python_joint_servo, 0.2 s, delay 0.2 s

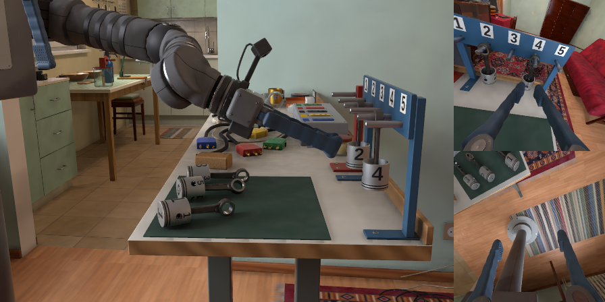R joints 109 37 -84 118 -110 121 -149, 400 -115 1125, 0 0 -100, 19 -98 0, 124. L joints 78 10 -89 64 40 -90 -57, 825 109 998, 84 35 -41, 41 -91 9, 21. Camera 1047 -579 1165, -49 84 -24, 86 50 -2
right.servo_j([1.896, 0.651, -1.468, 2.067, -1.916, 2.105, -2.593])
right.gripper.move(0.124)
left.servo_j([1.366, 0.176, -1.559, 1.123, 0.700, -1.574, -1.003])
left.gripper.move(0.021)

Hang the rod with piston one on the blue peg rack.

right.servo_j([1.897, 0.650, -1.468, 2.067, -1.917, 2.106, -2.593])
left.servo_j([1.351, 0.317, -1.346, 1.422, 1.141, -1.697, -0.940])
